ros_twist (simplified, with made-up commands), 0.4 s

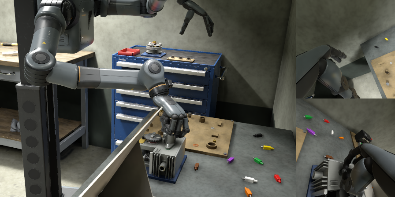R 536 -479 83, -2 -12 -99, 75 -66 7, 2, tips 17 32 108, 25 57 110, 6 45 64, -14 42 57. L 606 -12 362, 0 0 -100, -100 0 0, 96, tips 17 13 122, 29 -106 123, 6 -107 125, -18 -107 121. Base. Camera 523 -1417 522, -7 95 -32, 99 9 4

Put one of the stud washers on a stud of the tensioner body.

right_twist: {linear: {x: 0.000, y: 0.001, z: -0.012}, angular: {x: 0.00, y: 0.00, z: 0.00}}
right_gripper: {position: 0.000}
right_thumb: {thumb_x: 0.000, thumb_y: 0.000, thumb_z: 0.000}
right_index: {index_x: 0.000, index_y: -0.001, index_z: -0.002}
right_middle: {middle_x: 0.000, middle_y: 0.000, middle_z: 0.000}
right_ring: {ring_x: 0.000, ring_y: 0.000, ring_z: 0.000}
left_twist: {linear: {x: 0.000, y: 0.000, z: 0.000}, angular: {x: 0.00, y: 0.00, z: 0.00}}
left_gripper: {position: 0.096}
left_thumb: {thumb_x: 0.000, thumb_y: 0.000, thumb_z: 0.000}
left_index: {index_x: 0.000, index_y: 0.000, index_z: 0.000}
left_middle: {middle_x: 0.000, middle_y: 0.000, middle_z: 0.000}
left_ring: {ring_x: 0.000, ring_y: 0.000, ring_z: 0.000}
cmd_vel: {linear: {x: 0.000, y: 0.000}, angular: {z: 0.000}}
